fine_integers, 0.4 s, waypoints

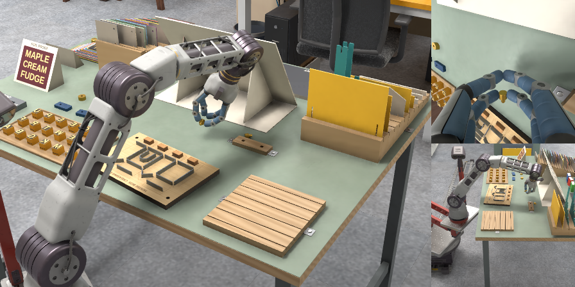R 846 220 898, -30 36 -88, 62 -63 -47, 0, tips 18 -6 146, 18 7 146, -18 13 147, -18 -14 147. Base. Camera 124 -1143 1758, 41 74 -53, 87 -50 -3
84603,21969,89780,-24734,-10047,2044,0,1842,-620,14613,1842,696,14621,-1842,1259,14692,-1842,-1402,14664,0,0,0

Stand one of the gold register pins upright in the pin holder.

87846,16610,89805,-17802,-13625,-2528,0,1842,-348,14500,1842,370,14499,-1842,642,14478,-1842,-852,14467,-9,15,-2
